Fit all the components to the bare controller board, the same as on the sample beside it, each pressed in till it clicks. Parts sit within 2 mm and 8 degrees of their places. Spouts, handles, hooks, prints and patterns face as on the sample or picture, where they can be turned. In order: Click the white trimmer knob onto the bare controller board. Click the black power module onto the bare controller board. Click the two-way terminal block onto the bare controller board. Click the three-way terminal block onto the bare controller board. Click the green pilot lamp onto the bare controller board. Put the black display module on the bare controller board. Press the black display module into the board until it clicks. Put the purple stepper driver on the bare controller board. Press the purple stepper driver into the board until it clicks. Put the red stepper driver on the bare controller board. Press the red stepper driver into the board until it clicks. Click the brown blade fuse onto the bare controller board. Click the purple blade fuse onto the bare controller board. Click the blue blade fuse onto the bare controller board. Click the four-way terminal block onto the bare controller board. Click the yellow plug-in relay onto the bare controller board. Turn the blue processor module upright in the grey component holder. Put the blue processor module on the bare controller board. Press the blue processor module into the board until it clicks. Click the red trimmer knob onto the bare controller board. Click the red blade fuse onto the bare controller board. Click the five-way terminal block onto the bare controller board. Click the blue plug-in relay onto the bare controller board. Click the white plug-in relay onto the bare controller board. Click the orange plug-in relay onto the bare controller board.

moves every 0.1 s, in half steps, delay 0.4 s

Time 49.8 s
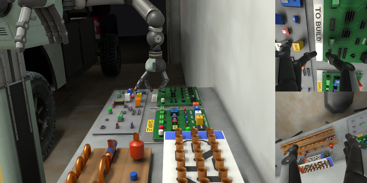C515 R436515448500600500537500593126t500425645i523574647m500574647r477574647e364438434 L514590592498600501598502478025t500522644i523412640m500479646r477408638e495482652

L397498436499526497500i500496496e522508414
L403500441500524500500r500496496
L415502448500522500500i500497497
L431508457498516499500
L448514468498512499500i500498499r500497498
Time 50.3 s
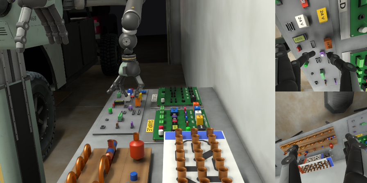C515 R436515448500600500537500593126t500425645i523574647m500574647r477574647e364437434 L485590574500600501589500455032t500526645i523401633m500476647r477400632e499485639

L468518483500508500500
L485518494
hold
hold
L499500502
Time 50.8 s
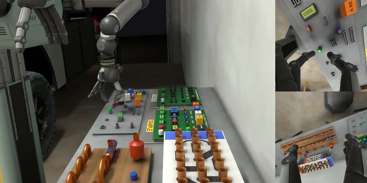C515 R436515447500600500537500593126t500425645i523574647m500574647r477574647e364437433 L466592562501600501581499441032t500526645i523397629m500476647r477399631e502489618

L499500502
hold
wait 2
L501500503
hold
hold
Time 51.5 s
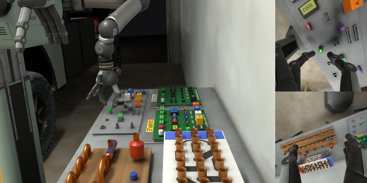C515 R436515447500600500537500593126t500425645i523574647m500574647r477574647e364437433 L465594562501600501580499440032t500526645i523397629m500476647r477398629e502491615

hold
L497508503t500497500m500504500
L497520503498502499500t500496500m500505500
L497524503t500496500m500505500
L497522503t500496500m500505500
L497516501t500496500m500505500
L500508500t500496500m500505500
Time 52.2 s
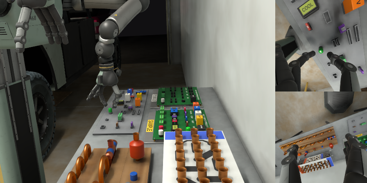C515 R436515447500600500537500593126t500425645i523574647m500574647r477574647e364437433 L465596562501600501580499440030t500525645i523397629m500477647r477398629e502491615

Lt500496500m500505500
Lt500496500m500505500
Lt500496501m500505500
Lt500498500m500500499
L499496502t500493497i500502502m500513494r500502502
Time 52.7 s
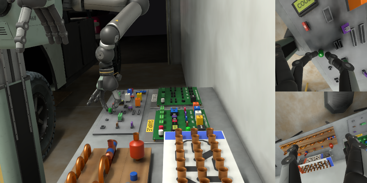C515 R436515447500600500537500593126t500425645i523574647m500574647r477574647e364437433 L465600562502600500580499440017t500519645i523397629m500485647r477398629e501495615

L500478504500498500500t500485493i500505504m500526487r500506505
L508456506500494500500t500479489i500506505m500534480
L540446512500478500500i500506505r500506505e503454534
L575448522500458500500t500479490i500506505r500506505e501450561
L604468530500442500500i500506505r500507505
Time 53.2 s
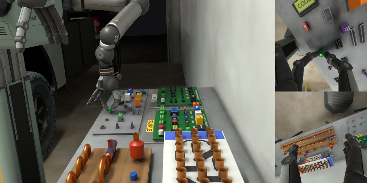C515 R436515447500600500537500593126t500425645i523574647m500574647r477574647e364437433 L465600562502600500580499440011t500516645i523398630m500487646r477398630e501495616

L616488534499436502500i500507505r500507505
L624496536499432502500
L624498536500430500500r500505503
L624498536501430498500i500502501r500503502
L622500535501430498500e497500512
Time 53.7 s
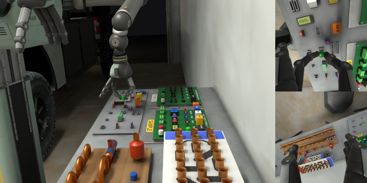C515 R436515447500600500537500593126t500425645i523574647m500574647r477574647e364437433 L483589566501600501596499471009t500515644i523407637m500488646r477409638e501485627

L620498534498432499500i500503501r500502501e502500501
L620498534498434499500i500504502r500501500e504506491
L614500534500436500500i500505503r500501500e504510480
L599506528500444500500i500506503r500502501e507510468
L580514522501454498500i500504502r500504502e508518464
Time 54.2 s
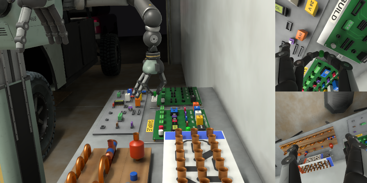C515 R436515448500600500538500593126t500425645i523574647m500574647r477574647e364438434 L517589575501600501594499535009t500515644i523412641m500488646r477413641e499485638

L556522516501468498500e507524466
L529526510501482498500i500502501r500503501e504520474
L511522505r500503501
L499514502
Lr500503501
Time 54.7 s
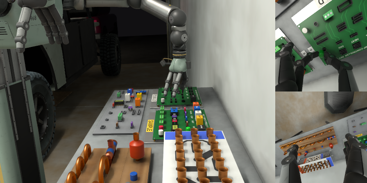C515 R436515448500600500537500593126t500425645i523574647m500574647r477574647e364437433 L544591581500600501564500577009t500515644i523419644m500488646r477417643e500487633

hold
hold
hold
hold
L497498501
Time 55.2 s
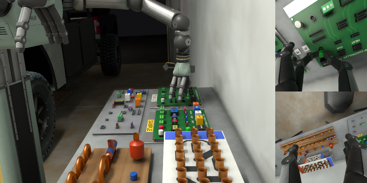C515 R436515448500600500537500593126t500425645i523574647m500574647r477574647e364437433 L547595582501600501560499580009t500515644i523421645m500488646r477422645e501490630

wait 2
L496500498
L494504498502498501500
L494506498
L497508501
L499510502
L497510501
L497506501
hold
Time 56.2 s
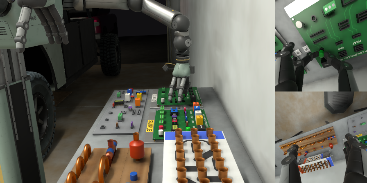C515 R436515448500600500537500593126t500425645i523574647m500574647r477574647e364437433 L546596581500600502559498580009t500515644i523421645m500488646r477423645e501491629

hold
hold
L497512501
L497526501
L497530501i500501500m500532482
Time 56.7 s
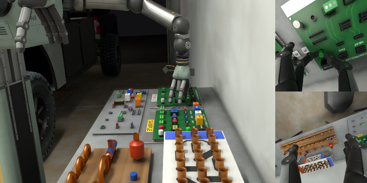C515 R436515448500600500537500593126t500425645i523574647m500574647r477574647e364437433 L547598582500600502559498580009t500515644i523421645m500488646r477423645e501492628

L497532503
L497532503
L497528503
L497508503
L497490503
L497488503
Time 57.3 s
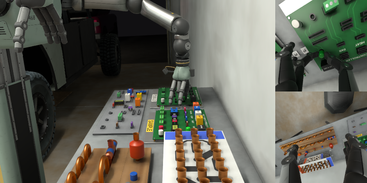C515 R435515448500600500537500593126t500425645i523574647m500574647r477574647e364437433 L547599581501600501559498581008t500515643i523422645m500489645r477423645e501493627

hold
Lm500533481
hold
Lt500484493m500526487
L497496501t500494498m500509496
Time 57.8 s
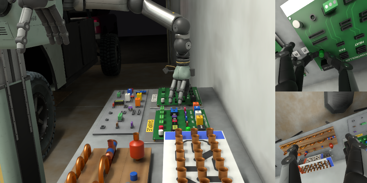C515 R437515447500600500538500593126t500425645i523574647m500574647r477574647e364437433 L547598581500600502559499580009t500515644i523422645m500489646r477423645e501493628

L497498501t500500499m500499500
L497500501t500501500
L497496501m500500499
L493478501t500500499m500500499
L482458501500498500500t500502499m500498499
L446452506500488500500t500507500i500492496m500492500r500492496
